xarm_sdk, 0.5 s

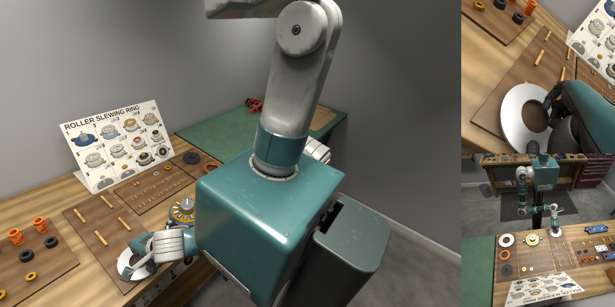R 332 112 40, 4 2 -100, 100 1 5, 30, tips 16 16 107, 16 78 107, 6 44 74, -10 41 66, -22 40 58. Base. Camera -78 294 757, 49 -66 -57, -75 -65 11
arm.set_servo_cartesian([331.7, 111.8, 39.7, 177.4, -1.0, 90.5])
arm.set_gripper_position(262)
arm.move_thumb(16.0, 16.1, 107.0)
arm.move_index(16.1, 77.6, 107.5)
arm.move_middle(6.3, 43.8, 73.8)
arm.move_ring(-10.1, 40.6, 65.6)
arm.move_little(-21.5, 39.6, 58.4)
base.move(0.0, 0.0, 0.0)

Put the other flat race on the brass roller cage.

arm.set_servo_cartesian([353.4, 117.0, 43.4, 175.6, -1.5, 90.6])
arm.set_gripper_position(263)
arm.move_thumb(16.1, 16.1, 107.0)
arm.move_index(15.9, 78.3, 107.2)
arm.move_middle(6.3, 43.8, 74.0)
arm.move_ring(-10.2, 39.7, 66.1)
arm.move_little(-20.9, 39.6, 59.0)
base.move(0.0, 0.1, 0.0)
